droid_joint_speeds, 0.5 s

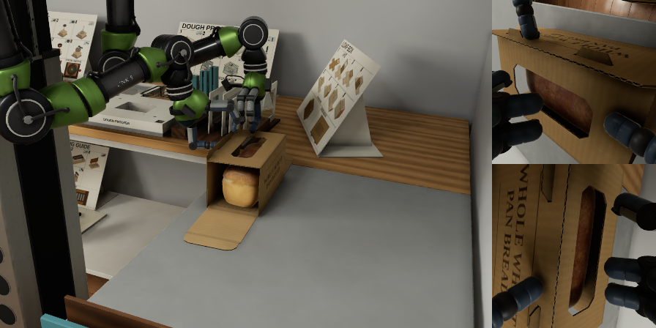R joints -62 0 109 -7 -101 39, 373 152 138, 71 27 -65, 60 23 76, 46, tips 0 -32 130, 12 31 130, -12 31 131. L joints 19 -10 122 1 -107 -102, 393 233 141, 14 -63 -76, -4 77 -64, 46, tips 0 32 129, 12 -31 131, -12 -31 130. Torso joints 747. Base. Camera 797 -861 548, -32 86 -40, 93 36 2

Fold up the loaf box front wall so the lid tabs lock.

[-0.02, -0.07, 0.13, 0.00, -0.06, -0.02, 0.64, 0.000, 0.000, 0.000, 0.000, 0.000, 0.000, 0.000, 0.000, 0.000, 0.00, 0.01, 0.01, 0.00, -0.02, 0.00, 0.62, 0.000, 0.003, 0.002, 0.000, 0.000, 0.000, 0.000, 0.000, 0.000, 0.000, 0.000, 0.000, 0.000]
